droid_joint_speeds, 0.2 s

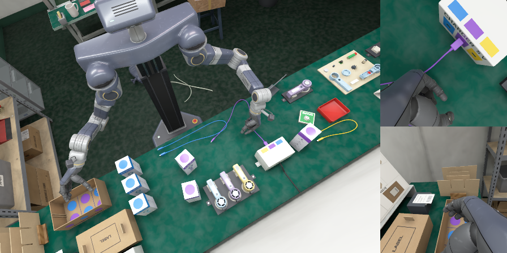R joints 94 38 -61 118 11 -84 90, 427 -518 247, 71 -2 -71, -3 -100 0, 93, tips 15 -7 124, 21 101 125, 3 100 125, -13 101 122, -27 98 106. L joints 86 54 -84 95 68 -86 95, 429 324 84, 13 -78 -61, -13 -63 77, 11, tips 15 -28 125, 15 -65 125, 7 -44 74, -10 -40 66, -21 -39 60. Torso joints 601. Base. Camera 766 -14 1111, -44 7 -90, 39 91 -12

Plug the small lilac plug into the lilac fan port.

[0.00, 0.00, 0.00, 0.00, 0.00, 0.00, 0.00, 0.03, 0.000, 0.000, 0.000, 0.000, 0.000, 0.000, 0.000, 0.000, 0.000, 0.000, 0.000, 0.000, 0.000, 0.000, 0.000, 0.03, -0.02, -0.35, 0.62, -0.56, 0.03, 0.12, 0.88, 0.000, 0.000, 0.000, 0.000, 0.000, 0.000, 0.000, 0.000, 0.000, 0.000, 0.000, 0.000, 0.000, 0.000, 0.000, 0.000, 0.000, 0.000, 0.00]
